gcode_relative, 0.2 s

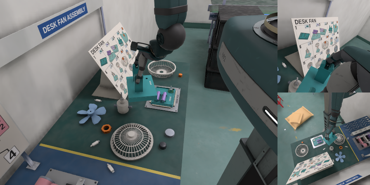R 291 -358 241, 38 0 -93, 4 -100 2, 81, tips 15 -1 125, 21 94 126, 4 95 126. Base. Camera 285 214 608, 0 -78 -63, -100 2 -4

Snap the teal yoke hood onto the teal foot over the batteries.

G91 G1 X-25.8 Y-33.6 Z-4.4 A-0.3 B0.2 C-4.8 S66.5
